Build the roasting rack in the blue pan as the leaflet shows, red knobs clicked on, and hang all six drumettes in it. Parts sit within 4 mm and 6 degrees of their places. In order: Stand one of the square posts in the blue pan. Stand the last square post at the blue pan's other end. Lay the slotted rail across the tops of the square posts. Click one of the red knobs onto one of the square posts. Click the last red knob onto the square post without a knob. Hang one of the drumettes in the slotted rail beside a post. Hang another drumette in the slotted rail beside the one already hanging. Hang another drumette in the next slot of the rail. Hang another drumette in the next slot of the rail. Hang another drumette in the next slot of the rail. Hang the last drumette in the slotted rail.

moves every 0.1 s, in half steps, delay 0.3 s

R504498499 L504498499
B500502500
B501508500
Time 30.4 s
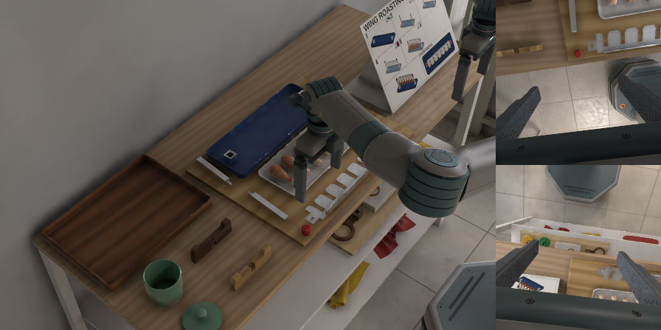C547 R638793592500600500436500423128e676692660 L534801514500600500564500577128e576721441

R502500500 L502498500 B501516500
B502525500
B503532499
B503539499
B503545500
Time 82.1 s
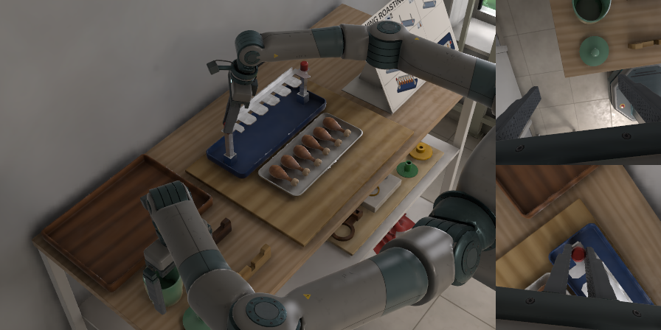C547 R477820584473596497491500600022e580757589 L460800441500600500565500576128e501721368

R502528500
hold
hold
R504518499
R506508501
R506500501
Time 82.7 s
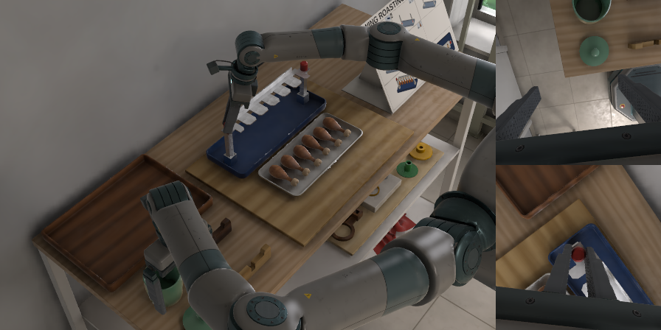C547 R476820584473596498491500600022e579757589 L460800441500600500565500576128e501721368

R506496499
R506494499
hold
hold
hold
R506494499498500500518
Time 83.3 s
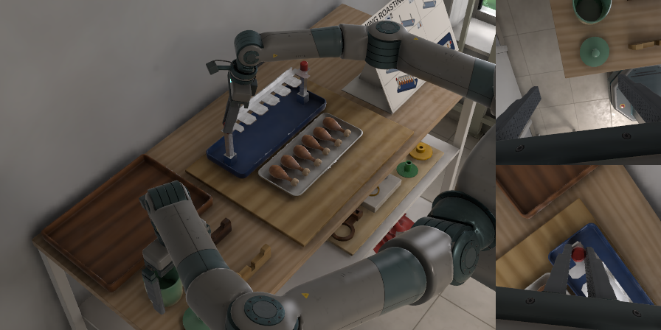C547 R477820584474597497491500600022e580756590 L459801441500600500565500576128e501721368

hold
hold
R504498499500500500500
hold
hold
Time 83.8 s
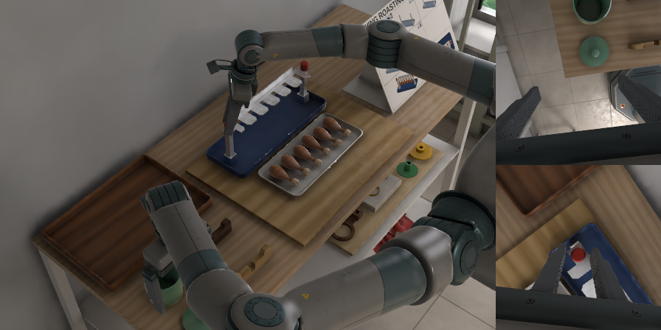C547 R477819584474596497491501600040e580756590 L459800441500600500565500576128e501721367

R506494501500502500500
R516474498502506501500
R529454493503512505500
R551458482506522509500
R571478471507530513500
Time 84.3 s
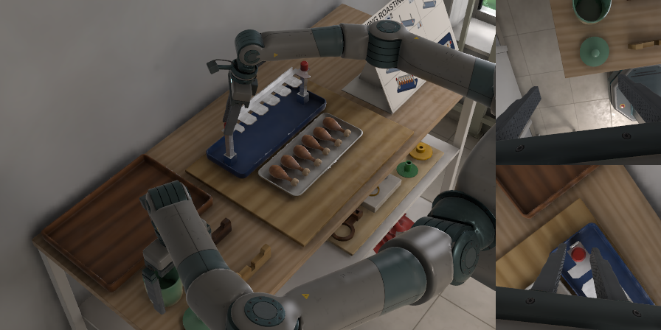C547 R477819584474597497492501600040e581756590 L459801441500600500565500576128e501721368

R585504461510538514500
R593524457509540519500
R594538455509542520500
R592550455507544521500
R589558458506544523500
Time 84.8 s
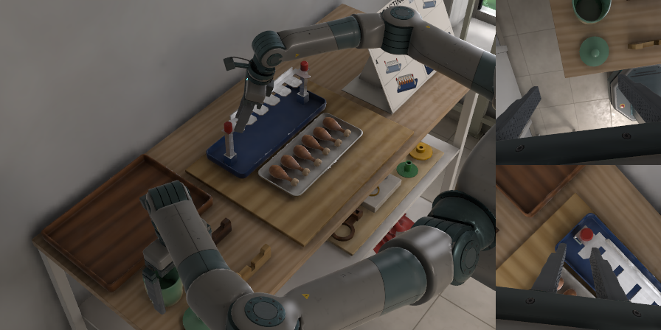C547 R489814579467594508511495599040e593753603 L460800441500600500565500576128e501721368

R583564461506544525500
R578572465506542525500
R571576469505542528500
R554576477504536526500e504578491
R532570488503528522500e501570487
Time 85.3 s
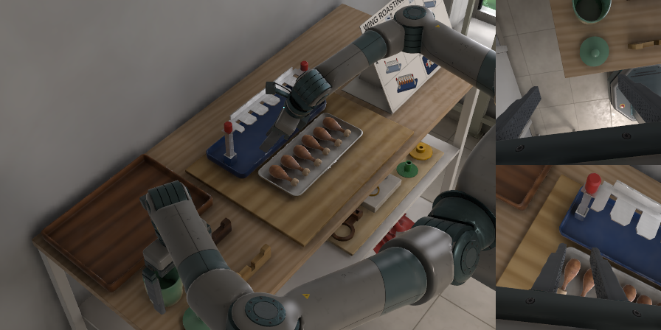C547 R507826571457586526542494590040e601762608 L459801441500600500565500576128e501721368

R516550496502518516500e499550488
R506530501
hold
R502502501500502500500
hold
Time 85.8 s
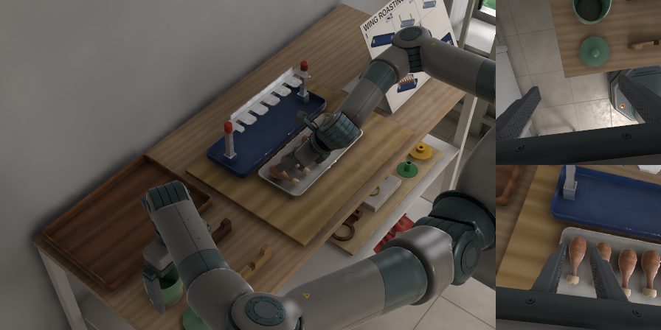C547 R515840567450578538561500579040e602776606 L459801441500600500565500576128e501721368

hold
R494512508
R483528514500500498500
R478540520
R477542522
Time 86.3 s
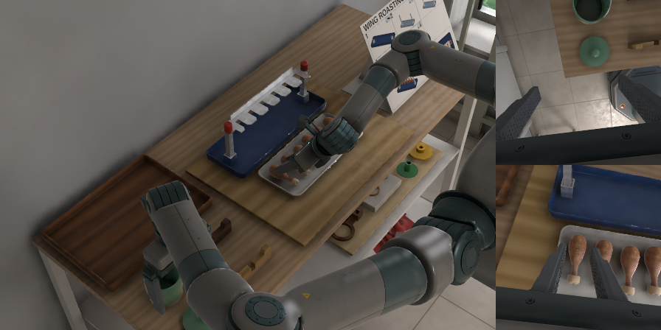C547 R515841567451578539562501578040e602776606 L459801441500600500565500576128e501721368

R478538520
R483530516
R490518509
hold
hold
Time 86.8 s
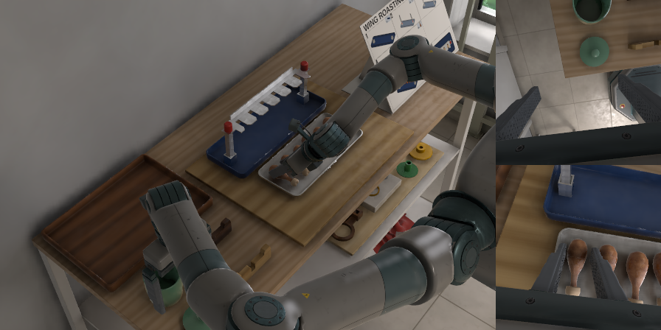C547 R510849571452579538562500578040e602780604 L459801441500600500565500576128e501721368

hold
R502498500500500502487
hold
hold
hold
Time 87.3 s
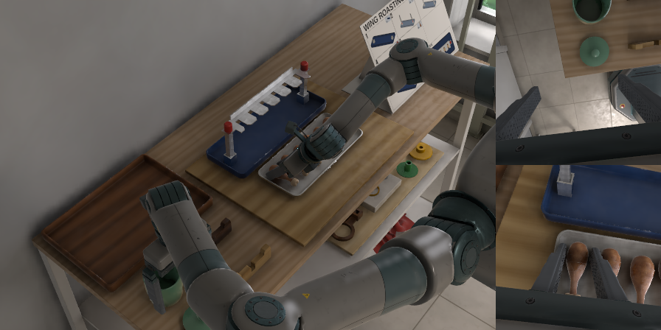C547 R509851572451578538562500578035e602781604 L459801441500600500565500576128e501721368

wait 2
R497476505504498501500e492482500
R490456511511494503500e488468501
R475442523522490507500
R466446529532480507500
R471462525547456489500
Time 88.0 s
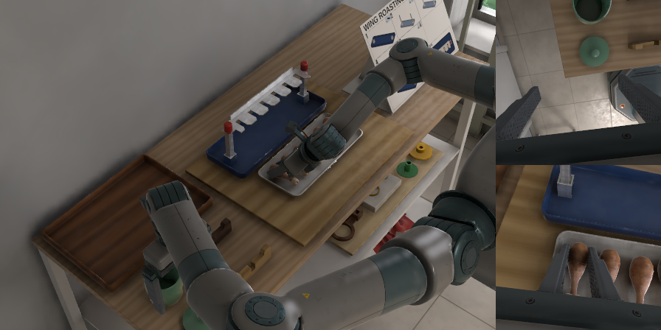C547 R508848573450577540561499579029e601779604 L459801441500600500565500576128e501721368

R483478516561430465500e467420491
R496490507571412446500e459400485
R500494502578406438500e456392478
R504496501579404436500
R504498501579404436500e454394462
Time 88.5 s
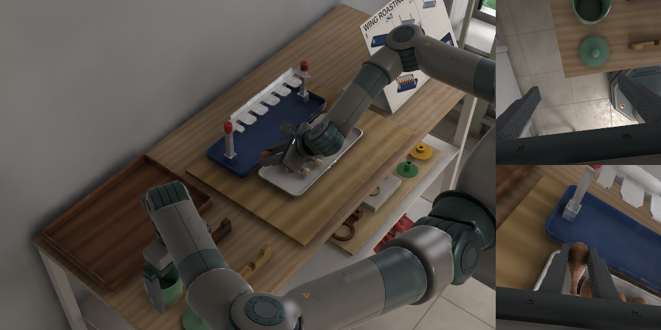C547 R503841577444569546528463589029e596766604 L459801441500600500565500576128e501721368

R504498501579404434500
R504498501579404434500
R504496501579404434500e451396434
R504496501579404434500
R502496501579404434500
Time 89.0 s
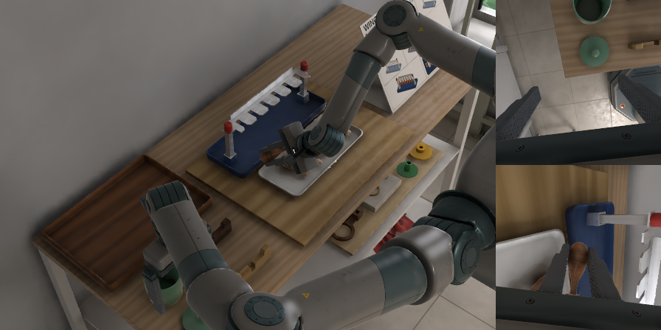C547 R503841577444568546448427545029e586744596 L459801441500600500565500576128e501721368

R504496501579404434500
R504498501577406434500e469448440
R503496503574410439500e481474463
R487486515566432457500e495504495
R468474530553456481500e501526514
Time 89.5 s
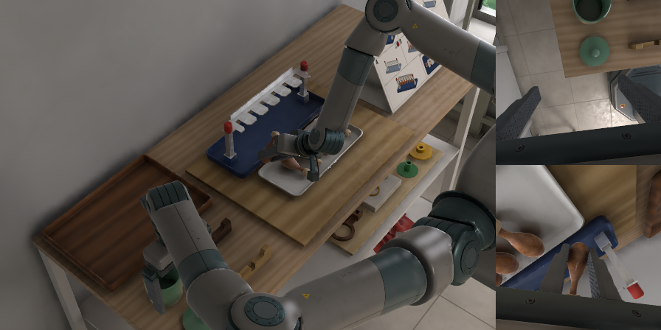C547 R503841577444569546418461458029e577726580 L459801441500600500565500576128e501721368

R457470537540476496500e506542525
R456474537530486503500e507546527
R469482526519492504500e504534517
hold
hold
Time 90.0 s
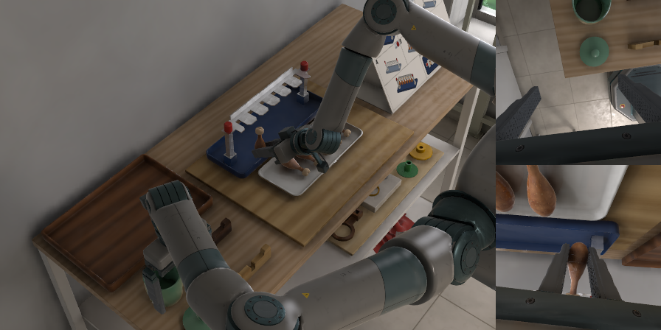C547 R496837582439561551434498425029e577730582 L459801442500600500565500576128e501721368

R502496501
hold
hold
R496498507e499512502
R487496515502500501500e502520510
R475498525e510534522
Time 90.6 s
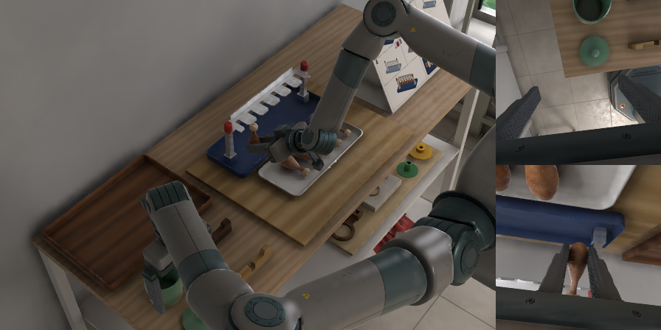C547 R494836584438558553435500424029e578732583 L459801441500600500565500576128e501721368

R470500530e513542528
R465500533e516550531
R469502532500500500500e512550526
R478504522e511546522
R489508513e511540518
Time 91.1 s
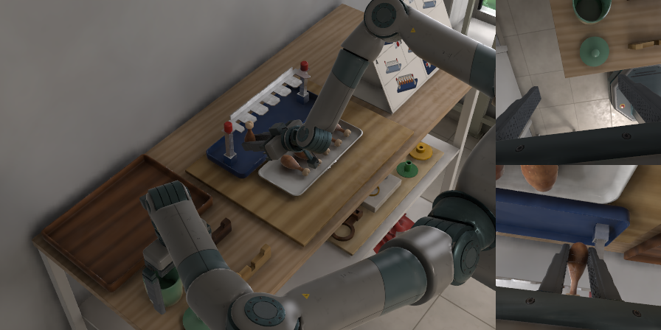C547 R490836588438557554435501424029e580738588 L459801441500600500565500576128e501721368

Re507526511
hold
hold
hold
R502500501500500500511
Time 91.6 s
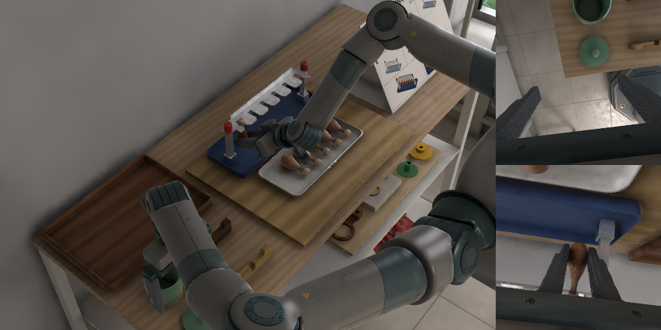C547 R485838591438557554435501424029e582744591 L459801441500600500565500576128e501721368

hold
hold
R504498499
hold
hold
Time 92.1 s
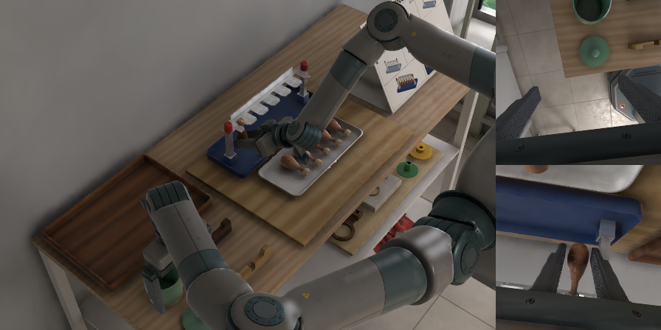C547 R485838592438557554435501424040e582744591 L459801441500600500565500576128e501721368

R516496490
R539496472
R570496456498500499500
R596496448495498495500
R617496447494498493500
R626496451492498492500
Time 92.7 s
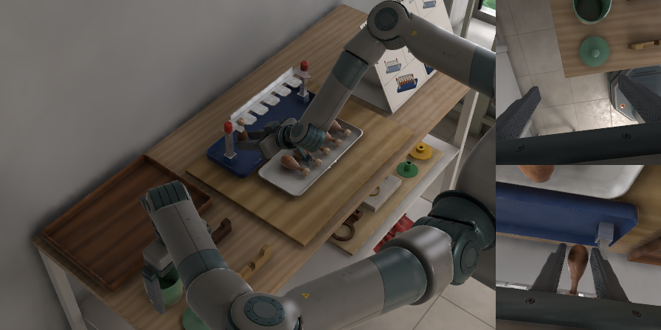C547 R490838588438557553435501424040e583743592 L459801441500600500565500576128e501721368

R630500452492498492500
R627502457492498492500e539504536
R609510467494498493500e543526541
R580520483494498493500
R548522495
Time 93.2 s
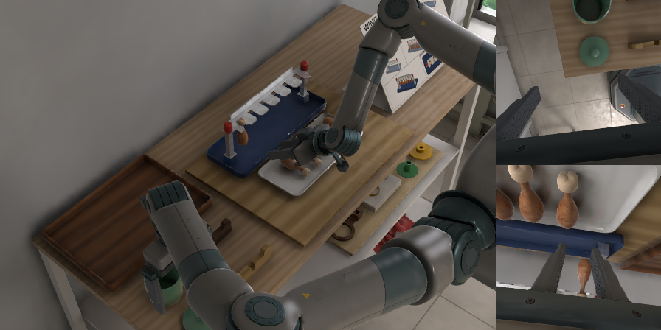C547 R515838577440563549437500422040e590740599 L460801441500600500565500576128e501721368

hold
R510506500
hold
hold
hold
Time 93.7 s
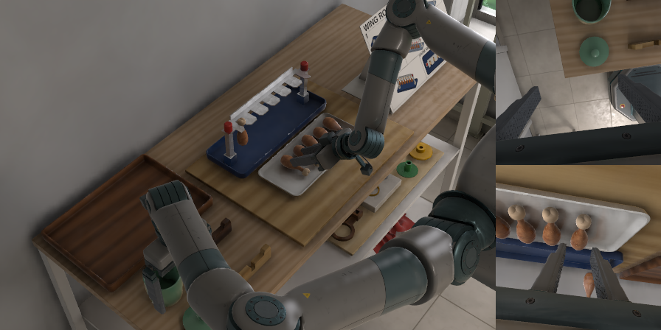C547 R525841575441566547438500422040e595745604 L459801441500600500565500576128e501721368

R490512511
R476526520
R465536527
R463538527
R469534526
R476528520
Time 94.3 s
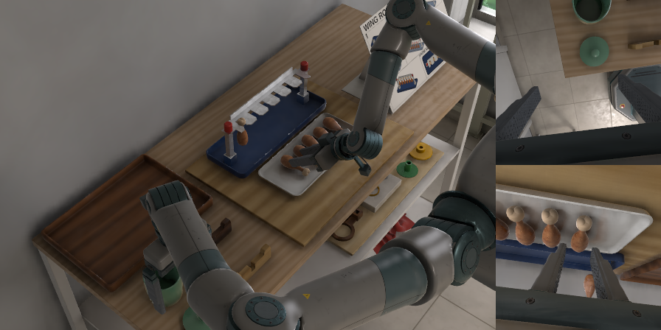C547 R524843577442566547437500422040e595746604 L460800441500600500565500576128e501721368

R487518513
hold
hold
hold
R502498500500500500486
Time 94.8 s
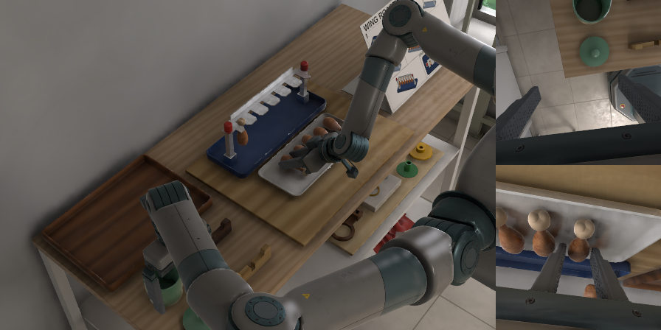C547 R517850582442566547437500422040e594751603 L459801441500600500565500576128e501721368

hold
hold
hold
hold
hold
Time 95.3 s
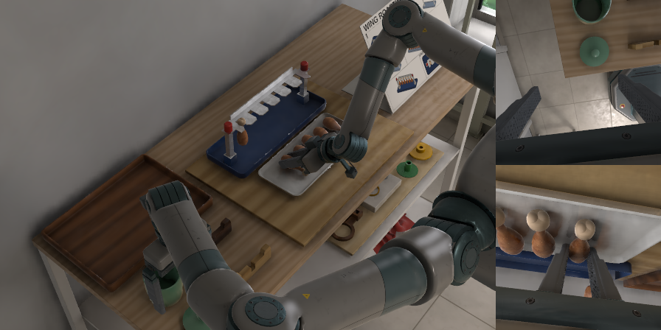C547 R517850582442566547437500422029e594751603 L459801441500600500565500576128e501721368

R499478504496502501500
R492458510493506504500
R477442524485514508500
R465444533478524511500
R468460530459546528500e525510519
R481476517441570545500
R495492505428586559500
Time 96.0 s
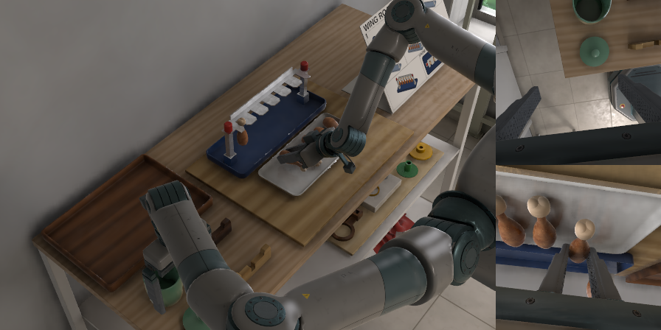C547 R515844584442567546434495425029e597747605 L459801441500600500565500576128e501721368

R501496504423594564500
R503498503421596566500
R503498503421598566500
R504498501421598566500e538606503
R504498501421598566500
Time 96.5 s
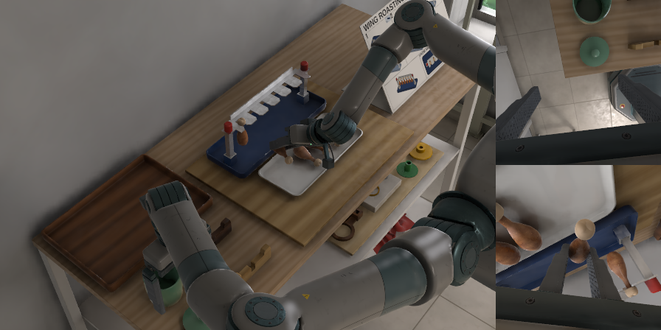C547 R511841587444569546418446481029e606762611 L459801441500600500565500576128e501721368

R502498501423596566500
R504500501423596566500
R502498501421596566500
R502498501421598566500
R502498501421598566500e522600464
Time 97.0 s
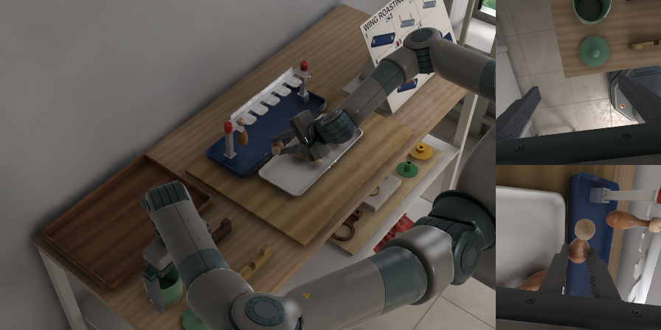C547 R511841587444569546468431564029e613785610 L459801441500600500565500576128e501721368

R500496502425594563500
R485484516441574547500
R469474532460552530500
R458472539475532516500
R461480536484518510500
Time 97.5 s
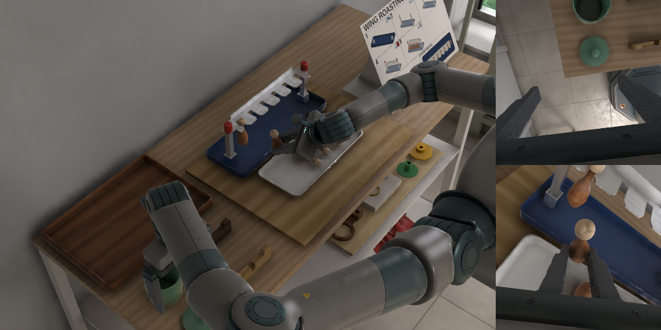C547 R511840587444569546547481586029e618805603 L459801441500600500565500576128e501721368

R475488523
R488492511497504503500
hold
hold
hold
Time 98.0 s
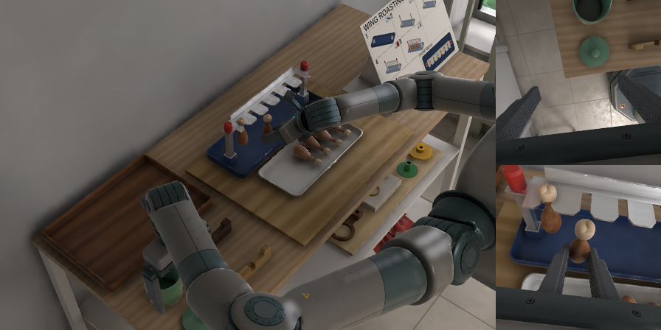C547 R503837594446571545565500576029e614804601 L459801441500600500565500576128e501721368

hold
R493498506502498501500
R485496514505498503500
R475496523
R468498528
R464500531
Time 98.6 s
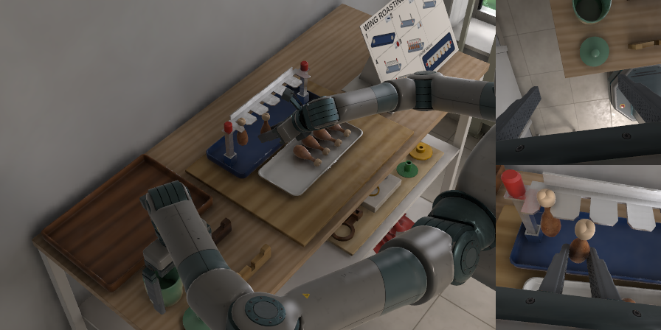C547 R502836594446570546565500576029e614804601 L459801441500600500565500576128e501721368

R466502531
R477506522
R489508513
hold
hold
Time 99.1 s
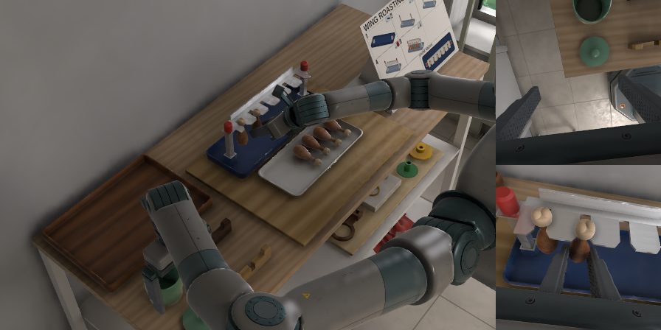C547 R495837600445569547564500576029e610803600 L459801441500600500565500576128e501721368

hold
R502500500500500500511
hold
hold
hold
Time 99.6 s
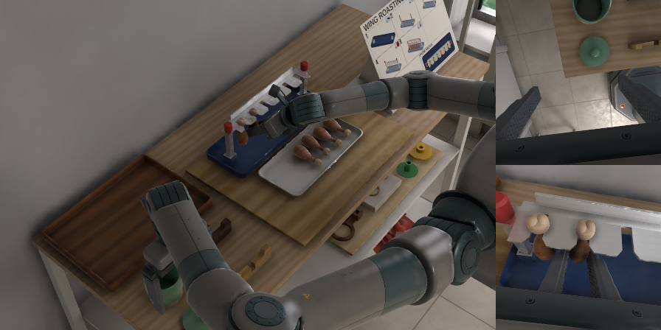C547 R494838601445569547564500576029e610803600 L459801441500600500565500576128e501721368

hold
hold
R507498496
R527498483
R551498465500500498500
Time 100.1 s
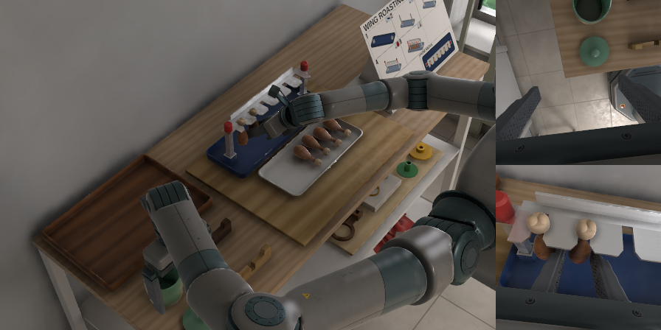C547 R494838601445569547564500576040e610803600 L459801441500600500565500576128e501721368

R581496454497502497500
R603496450494502493500e546510520
R618496453492504492500
R625498455489504490500
R624502460489504490500e555486534
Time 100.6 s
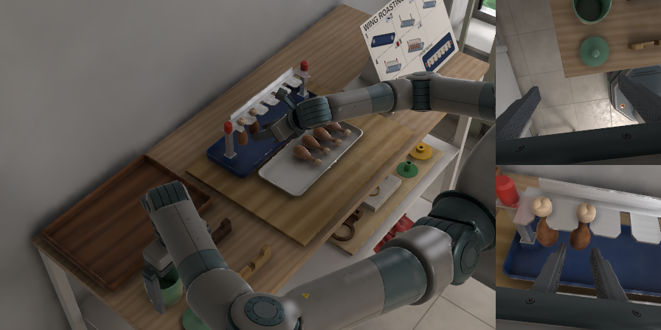C547 R502838595446570546565499576040e616805602 L459801441500600500565500576128e501721368

R615506466491502490500e554480534
R590516480494502491500
R562524491494502493500
R533520498
R516512500
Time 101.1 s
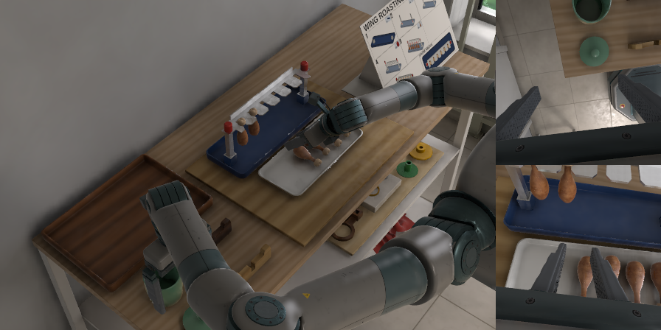C547 R527838587451576543566500575040e628804608 L460800441500600500565500576128e501721368

hold
hold
hold
R494512510500500498500
R486526518
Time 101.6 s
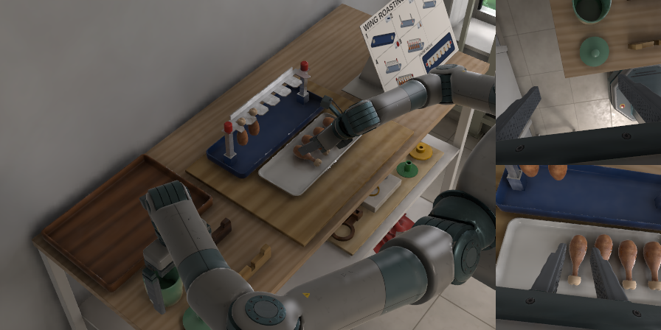C547 R532842586453578542567500575040e631805608 L459801441500600500565500576128e501721368

R478538522
R477540522
R480534519
R485526516
R492516510
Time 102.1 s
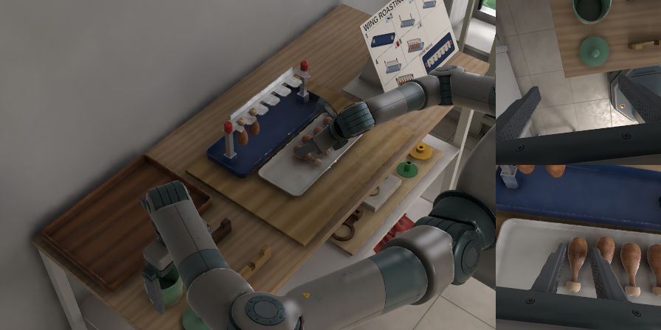C547 R529847589454579541567500574040e630806607 L459801441500600500565500576128e501721368

hold
hold
R502498501
hold
hold
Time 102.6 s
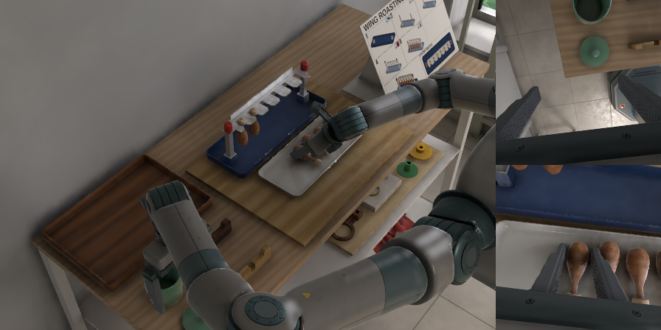C547 R527851592454579541567500575040e630808607 L459801441500600500565500576128e501721368

R502498500500500500486
hold
hold
hold
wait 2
R497476505505496503500
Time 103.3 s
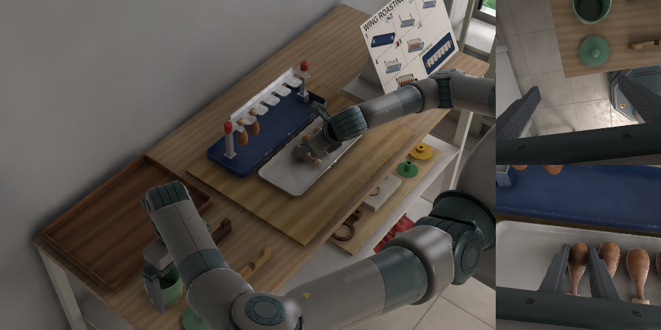C547 R527851592454579542567500575029e630808607 L459801441500600500565500576128e501721368

R488454511512492505500
R471442525523484509500
R460444532530476507500
R468462528546452487500e488444526
R483478514559428463500e481422533
R497492505571410444500e477406534
R502496501575404437500e475404531
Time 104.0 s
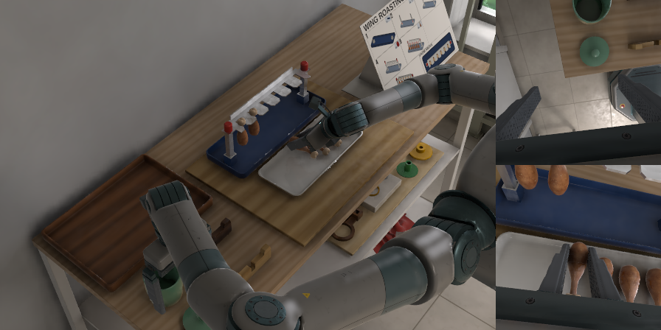C547 R522843595447571546559491580029e629802609 L459801441500600500565500576128e501721368

R504498501577402434500
R504498501576404432500
R504498501576404432500
R504498499576404432500e461398507
R504498501576404432500
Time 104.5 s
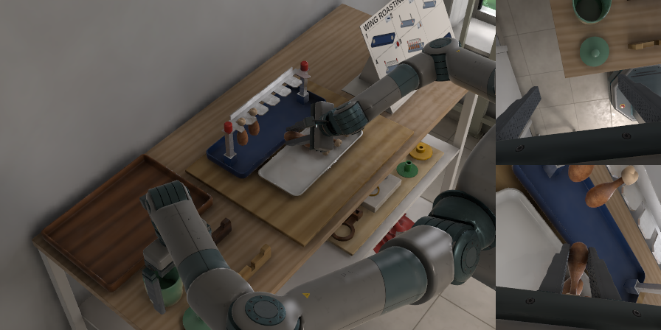C547 R520841596445568547489437577029e624782616 L459801441500600500565500576128e501721368

R504498501576402430500
R502498501576404430500
R502498501576404430500e448396482 Le497498505
R502496500576404432500
R501494504575408437500
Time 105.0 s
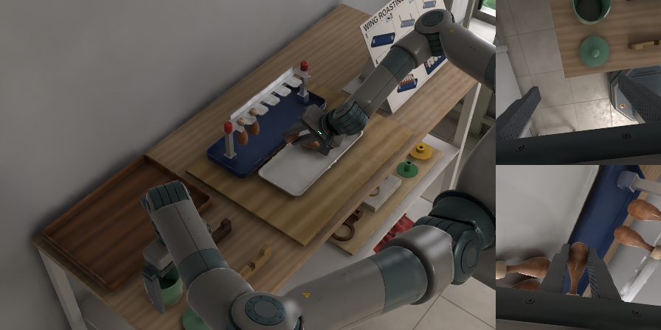C547 R520841597445569547423436504029e616762616 L459801441500600500565500576128e501721368

R485484516565428455500e466446479
R466472531553452479500e483480490
R456470539538472497500
R454474540530484505500
R470484528
